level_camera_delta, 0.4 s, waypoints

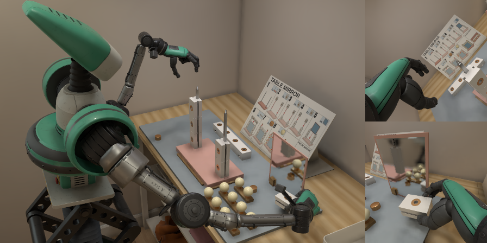R 353 949 1110, -21 72 66, 79 -27 55, 43, tips 14 17 124, 24 76 125, 6 74 125, -10 40 60, -21 40 54. L 2 681 1631, 31 94 15, -94 32 -6, 64, tips 15 -7 124, 24 -86 125, 6 -87 125, -10 -40 66, -22 -39 59. Base. Camera 1026, -1 49 87, 100 2 0

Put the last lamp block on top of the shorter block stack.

R456419479493483475486t504530492i499484497m500486496r500501497l500501498 L500500500500500500501t500500500i500500500m500500500r500500500l500500500 B500500500
